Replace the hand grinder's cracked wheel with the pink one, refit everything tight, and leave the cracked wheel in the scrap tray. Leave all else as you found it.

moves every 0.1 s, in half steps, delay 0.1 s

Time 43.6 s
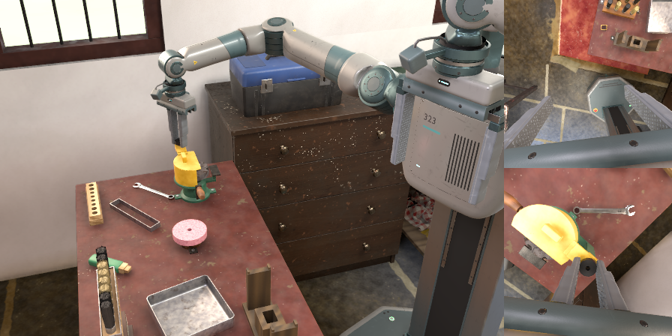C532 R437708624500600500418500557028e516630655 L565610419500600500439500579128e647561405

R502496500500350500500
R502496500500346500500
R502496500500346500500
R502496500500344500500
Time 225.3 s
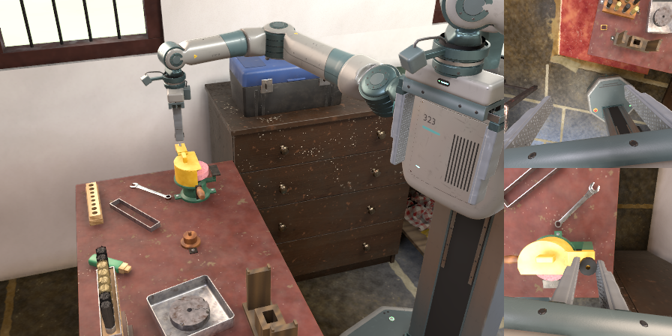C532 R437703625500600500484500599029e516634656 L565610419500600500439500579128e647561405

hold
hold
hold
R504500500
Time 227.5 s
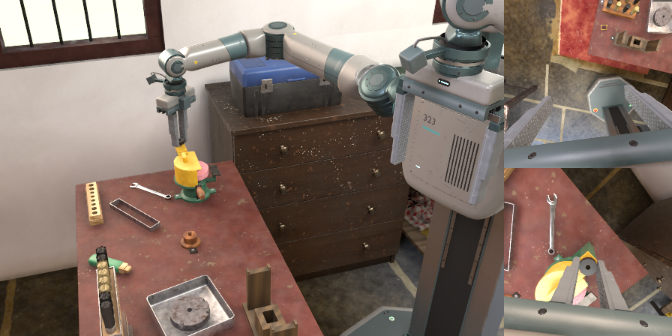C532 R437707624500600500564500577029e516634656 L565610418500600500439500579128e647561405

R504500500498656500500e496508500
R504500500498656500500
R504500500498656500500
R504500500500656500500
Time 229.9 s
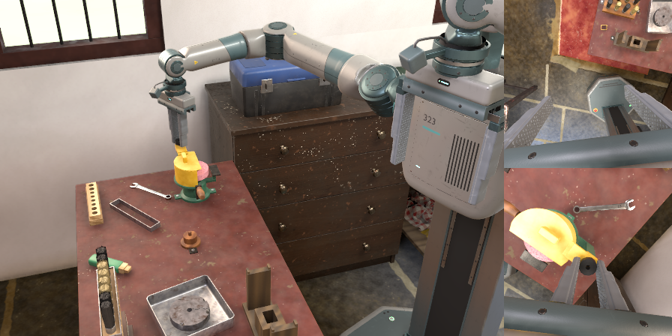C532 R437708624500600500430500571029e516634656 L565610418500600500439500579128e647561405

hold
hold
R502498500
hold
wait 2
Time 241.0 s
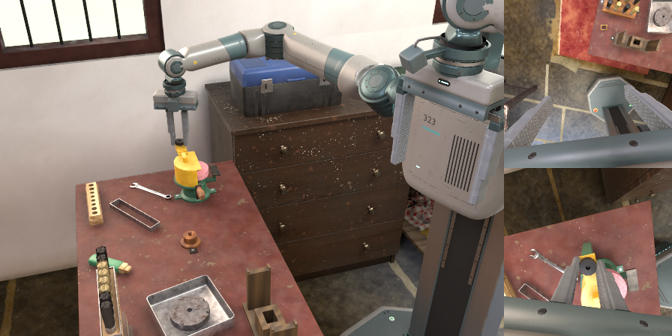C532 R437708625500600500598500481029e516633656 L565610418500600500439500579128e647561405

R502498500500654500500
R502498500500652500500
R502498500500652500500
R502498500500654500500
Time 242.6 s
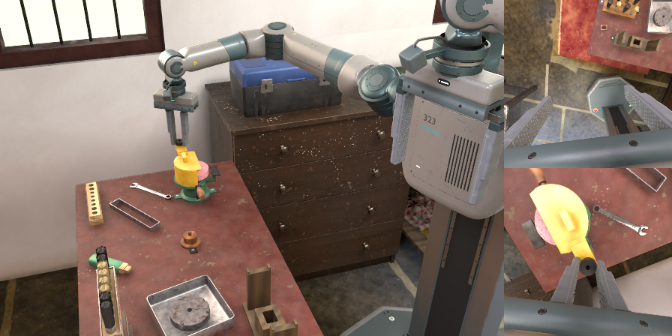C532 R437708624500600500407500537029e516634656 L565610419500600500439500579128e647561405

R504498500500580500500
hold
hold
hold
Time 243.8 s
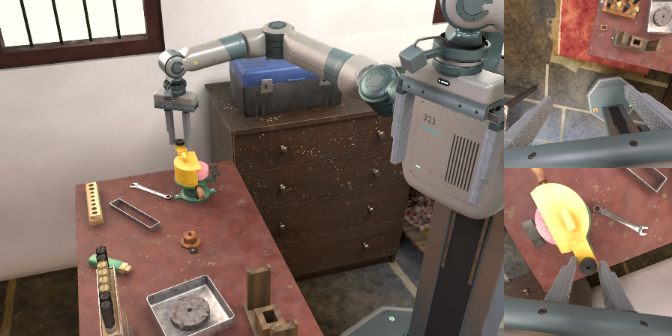C532 R437708624500600500401500516039e516633656 L565610419500600500439500579128e647561405

R502498500500348500500
R502498500500348500500
R502498500500348500500
R502498500500348500500e498510500
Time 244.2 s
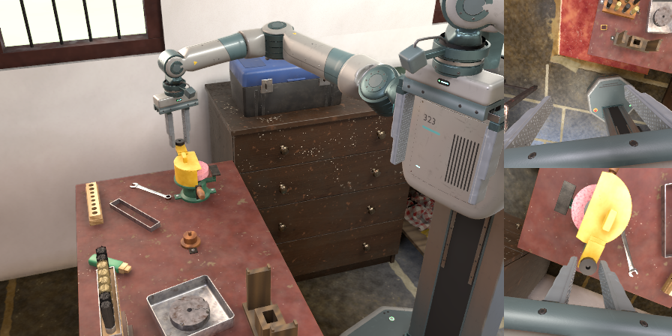C532 R437708624500600500421500439039e516633656 L565610419500600500439500579128e647561405

R504496500500348502500
R504496500500348502500
R504496500500348500500
R502498498500348500500
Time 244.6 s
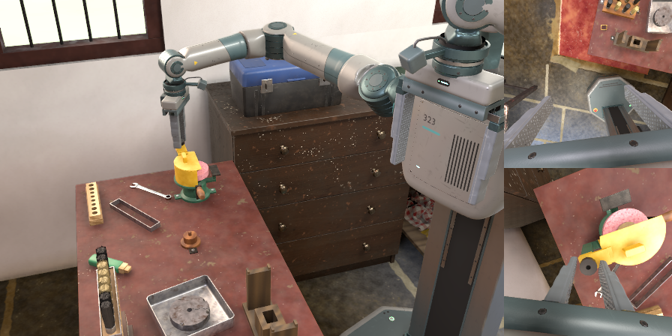C532 R437708625500600500492500400039e516634656 L565610419500600500439500579128e647561405

R502498498500348500500
R502498498500348500500
R502498500500348500500
R502496500500348500500
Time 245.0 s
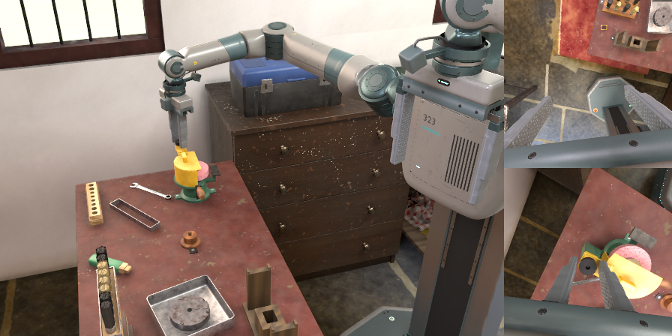C532 R437708624500600500568500426039e516634656 L565610419500600500439500579128e647561405

R502496500500350500500
R504496500500348500500
R504498500500348500500
R504498500500348500500
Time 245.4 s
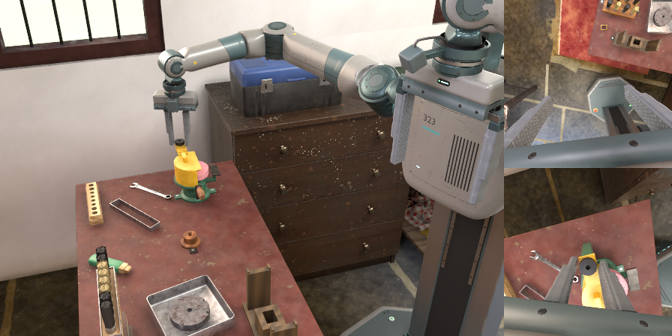C532 R437708625500600500600500499039e516634656 L565610419500600500439500579128e647561405

R502498498500348500500
R502496498500348500500
R502496500500352500500e498508500
R502496500500384500500
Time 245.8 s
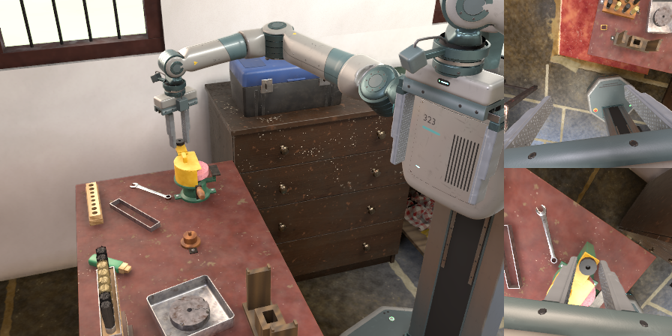C532 R437708624500600500568500573039e516633656 L565610419500600500439500579128e647561405

R502498500500426500461
R504498500500462500500
R504498500500486500500
R504498500500530500500
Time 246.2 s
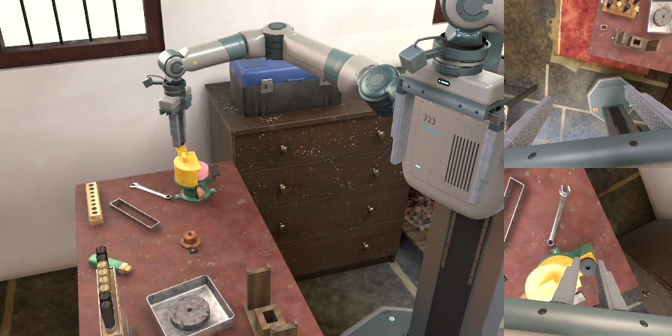C532 R437708624500600500532500595028e516634656 L565610419500600500439500579128e647561405

R504498500500580500500
R504498500500620500500
R504498500500640500500
R504498500500648500500
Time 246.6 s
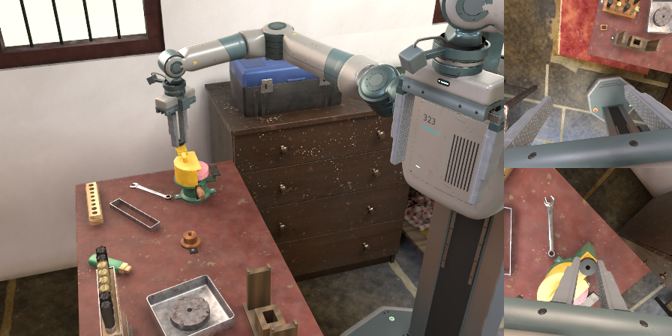C532 R437708625500600500568500574028e516634656 L565610419500600500439500579128e647561405

R504498500500652500500
R504498498500652500500
R502498498500652500500
R502498498500652500500
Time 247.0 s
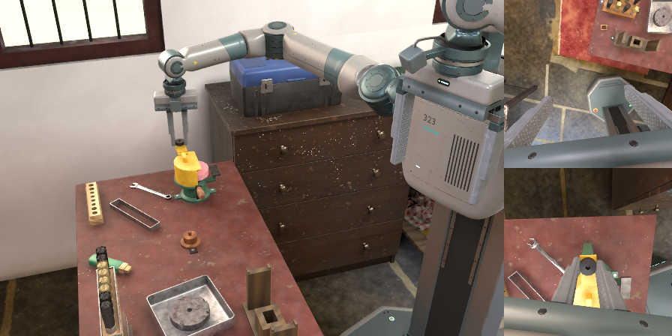C532 R437708625500600500600500501028e516633656 L565610419500600500439500579128e647561405

R502498500500654500500
R502498500500654500500e498508500
R502498500500654500500
R502498500500652500500
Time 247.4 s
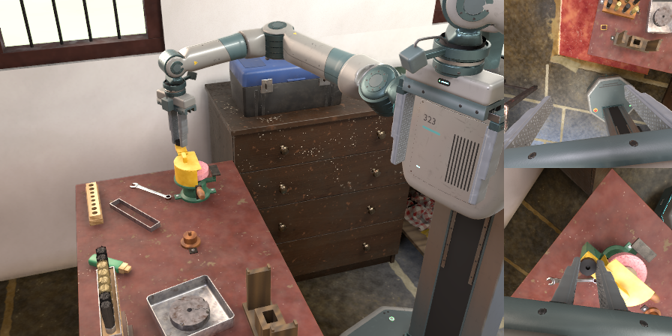C532 R437708625500600500568500427028e516633656 L565610418500600500439500579128e647561405

R502498500500652500500
R502498500500654500500
R502498500500654500500
R502498500500654500500
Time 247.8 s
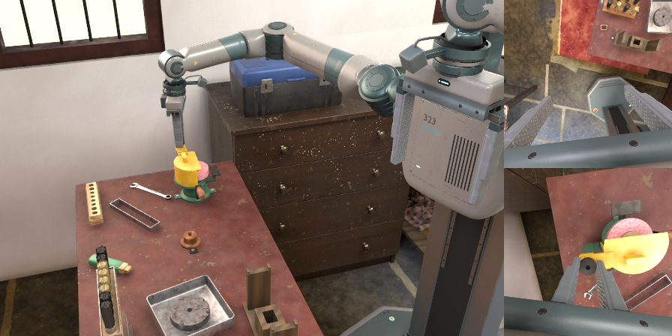C532 R437708624500600500492500400028e516634656 L565610419500600500439500579128e647561405

R502498500500652500500
R502498500500652500500
R502498500500654500500
R502498500500654500500
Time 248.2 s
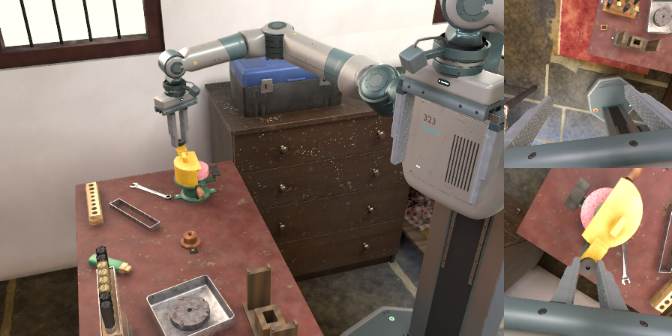C532 R437708624500600500421500439028e516633656 L565610418500600500439500579128e647561405

R502498500500654500500e498508500
R502498500500652500500
R502498500500652500500
R502498500500652500500
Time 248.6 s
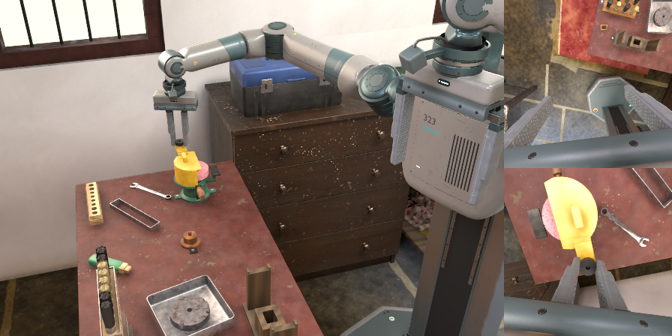C532 R437708624500600500401500517028e516634656 L565610418500600500439500579128e647561405

R504498500500624500500
R504498500500580500500
hold
hold
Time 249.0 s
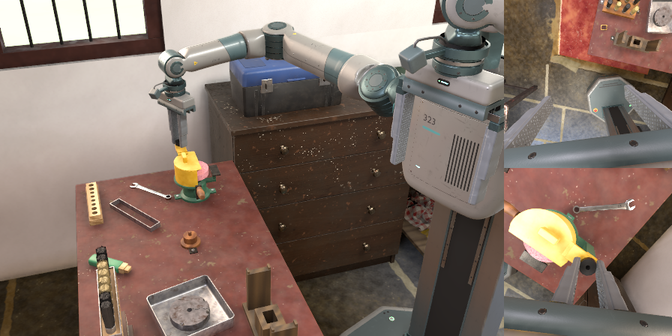C532 R437708624500600500430500571028e516634656 L565610419500600500439500579128e647561405

hold
hold
R504498500500494500511
R504498500500454500500
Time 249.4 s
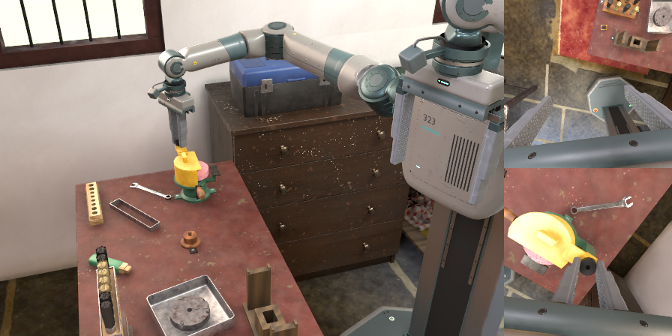C532 R437708624500600500433500574028e516634656 L565610419500600500439500579128e647561405

R502498500500410500500
R502496500500374500500
R502498498500358500500
R502498498500352502500
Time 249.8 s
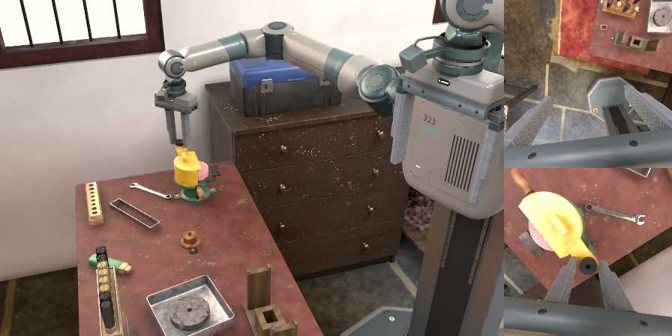C532 R437708625500600500407500536039e516634656 L565610419500600500439500579128e647561405

R502498498500350502500
R502496500500348502500
R504496500500348500500
R504496500500348500500
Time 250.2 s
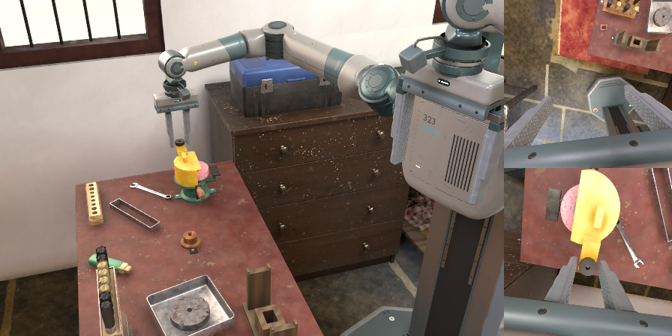C532 R437708624500600500410500456039e516633656 L565610419500600500439500579128e647561405

R504498500500348500500
R502498500500348500500e498510500
R502496500500348502500
R502496500500348502500
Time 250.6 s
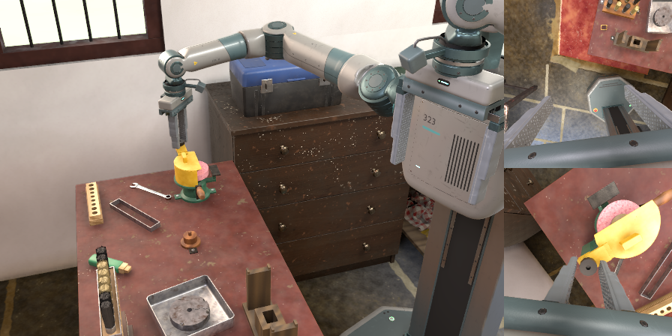C532 R437708625500600500471500404039e516633656 L565610419500600500439500579128e647561405

R502496500500348502500
R502498498502348500500
R502498498502348500500
R502498498500348500500
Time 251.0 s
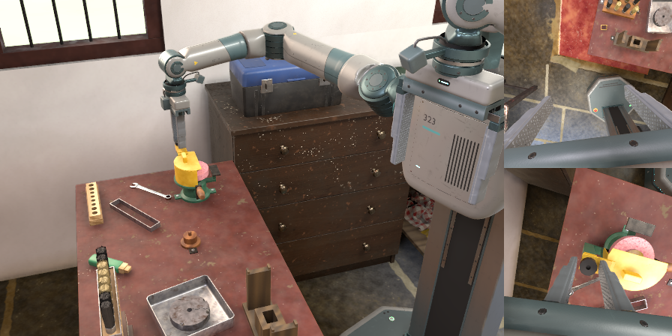C532 R437708625500600500551500414039e516634656 L565610419500600500439500579128e647561405

R504498500500348500500
R504496500500348500500
R504496500500348500500
R502496500500348500500
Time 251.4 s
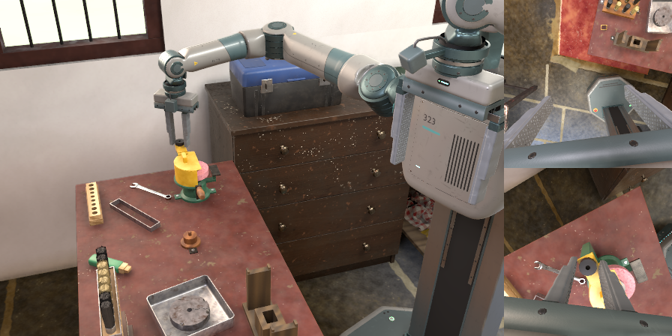C532 R437708625500600500598500479039e516634656 L565610419500600500439500579128e647561405

R502498500500348500500
R502498500500348500500
R502498498500348500500
R502496500500352500500e498510500
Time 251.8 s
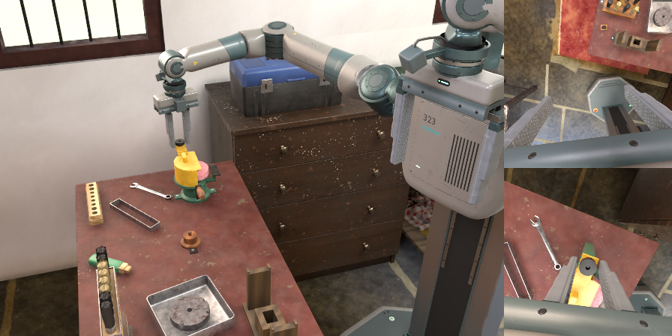C532 R437708625500600500582500558039e516633656 L565610419500600500439500579128e647561405

R504496500500384500500
R504496500500428500461
R504498498500464500500
R502498498500482500500
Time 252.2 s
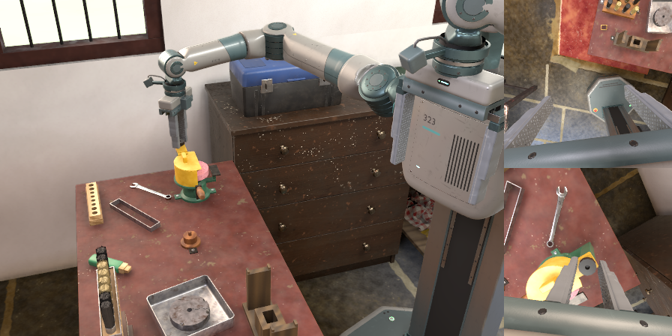C532 R437708624500600500536500593029e516634656 L565610419500600500439500579128e647561405

hold
hold
hold
hold
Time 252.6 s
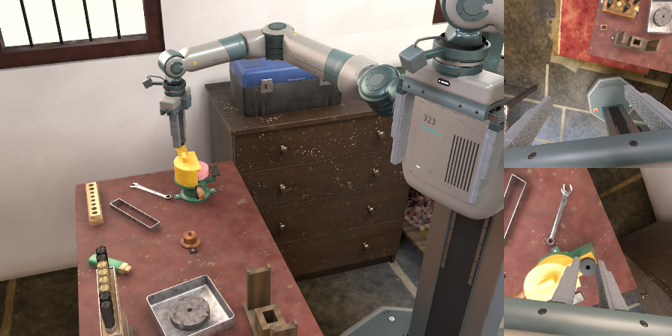C532 R437708624500600500530500595029e516634656 L565610419500600500439500579128e647561405

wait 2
R504498500500546500500
R504498500500594500500
R504498500500632500500
R504498500500646500500
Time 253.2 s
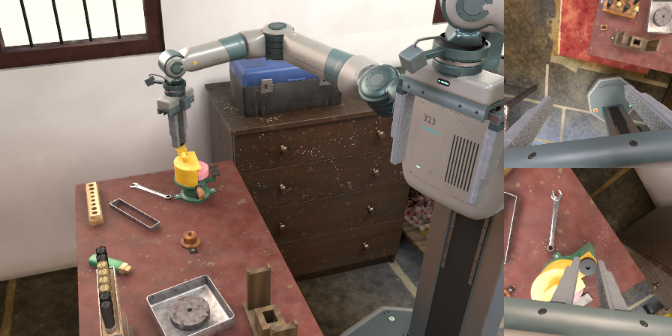C532 R437708624500600500556500583029e516634656 L565610419500600500439500579128e647561405

R504498500500650500500
R504498500500652500500
R504498500500654500500
R502498500500654500500
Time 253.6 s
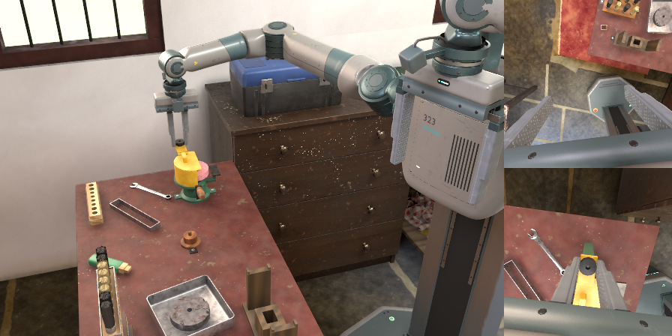C532 R437708624500600500599500517029e516634656 L565610419500600500439500579128e647561405

R502498500500654500500
R502498500500654500500
R502498500500654500500
R502498500500656500500
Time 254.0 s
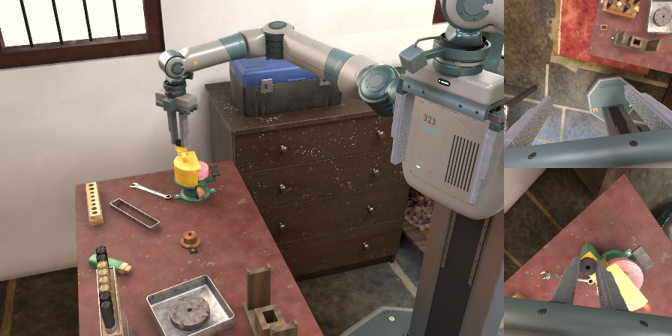C532 R437708624500600500579500438029e516633656 L565610419500600500439500579128e647561405

R502498500500656500500e494508497
R502498500498654500500
R502498500498654500500
R502498500498654500500
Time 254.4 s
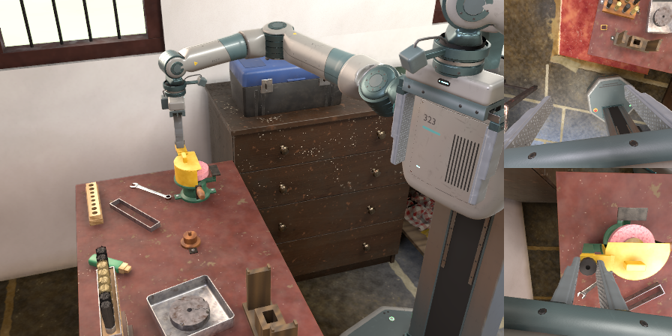C532 R437708624500600500506500400029e516634656 L565610418500600500439500579128e647561405

R502498500498654500500
R502498500498654500500
R502498500500654500500
R502498500500652502500
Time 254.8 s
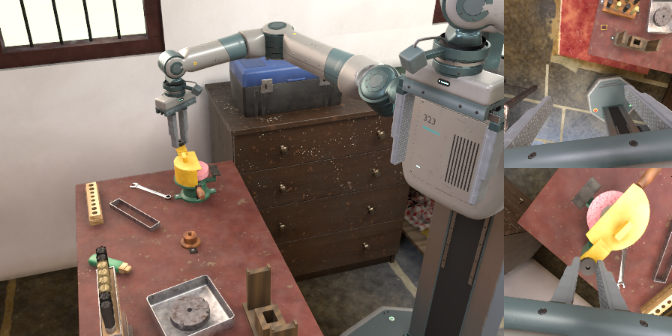C532 R437708624500600500430500428029e516634656 L565610418500600500439500579128e647561405

R502498500500638502500e500508502
R502498500500620502500
R502498500500606502500
R502498500500600502500
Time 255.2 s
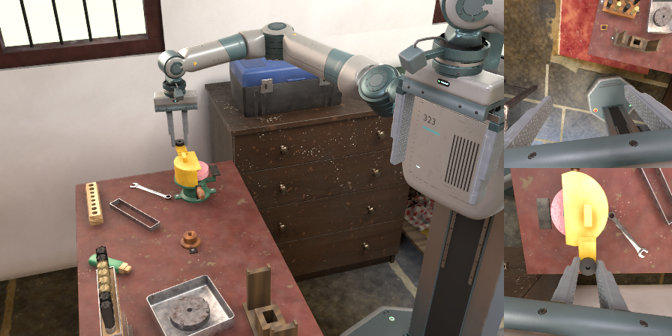C532 R437708624500600500400500494029e516634656 L565610418500600500439500579128e647561405

R502498500500598500500
R502498500500596500500
R502498500500596500500
R504498500500592500500
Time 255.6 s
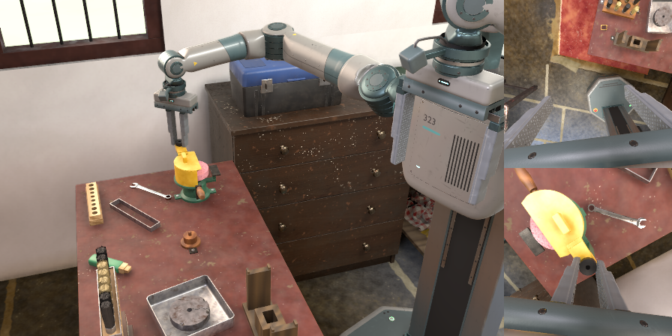C532 R437708624500600500411500545029e516634656 L565610419500600500439500579128e647561405

R504498500500568500500
hold
hold
hold
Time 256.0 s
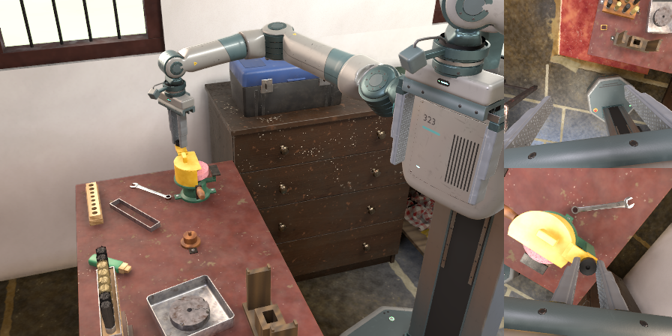C532 R437708624500600500432500573029e516634656 L565610419500600500439500579128e647561405

hold
hold
R504498500500454500510
R504498500500408500500
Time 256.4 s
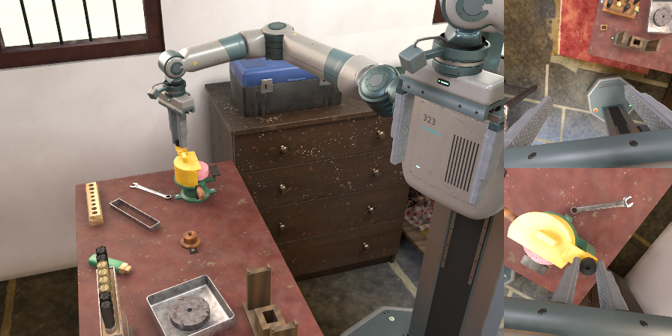C532 R437708624500600500432500573029e516634656 L565610419500600500439500579128e647561405

R504498500500370500500
R504498500500354502500
R502498500500350502500
R502498500500348502500
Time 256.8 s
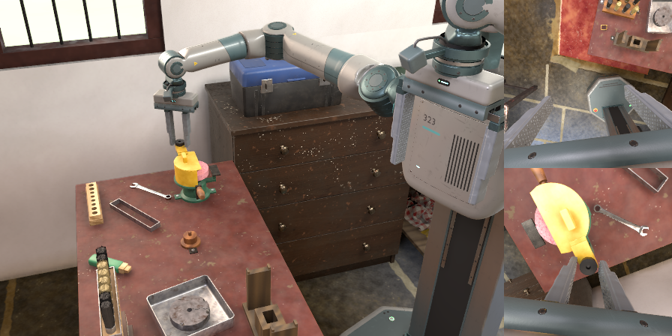C532 R437709625500600500401500516039e516634656 L565610419500600500439500579128e647561405

R502498498500348500500
R502496498500348500500
R502496498500348500500
R502496500500346502500
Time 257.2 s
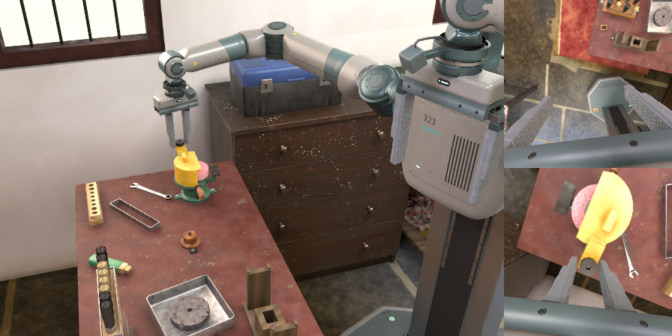C532 R437709624500600500421500438039e516634656 L565610419500600500439500579128e647561405

R502498500500346502500
R502498500500346502500
R504498500500348500500
R504496500500348500500
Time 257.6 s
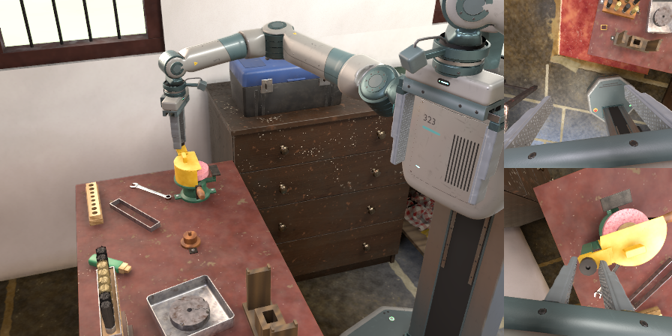C532 R437709624500600500493500400039e516633656 L565610419500600500439500579128e647561405

R504496500500348500500e496510500
R502496498500348502500
R502498498500346502500
R502498500500346500500
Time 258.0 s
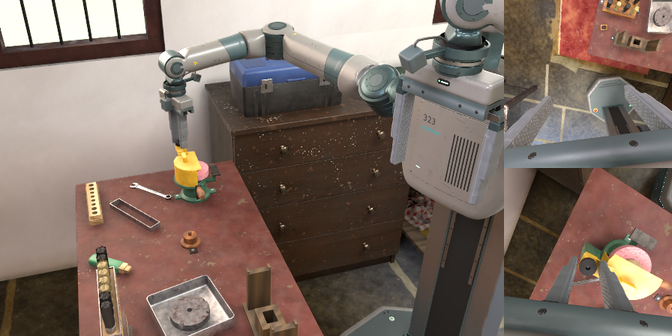C532 R437708624500600500569500427039e516634656 L565610419500600500439500579128e647561405

R502498500502346500500
R502498500500354500500
R502496498500392500500
R502496498500434500461
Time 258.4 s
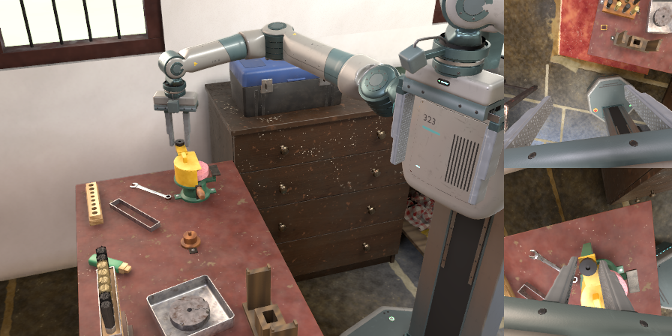C532 R437709625500600500600500500039e516634656 L565610419500600500439500579128e647561405

hold
R504498500500486500500
hold
hold
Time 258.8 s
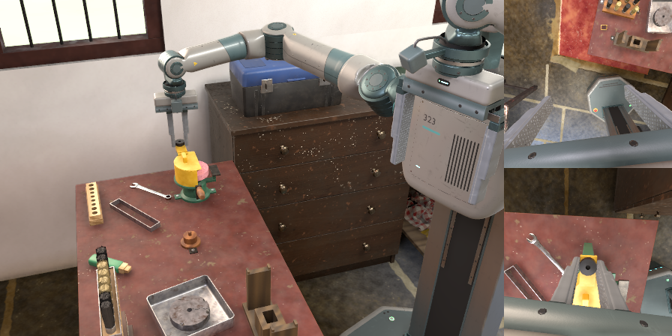C532 R437708624500600500598500520029e516634656 L565610419500600500439500579128e647561405

hold
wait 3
R502498500500528500500
R502498500500558500500
R502498500500582500500
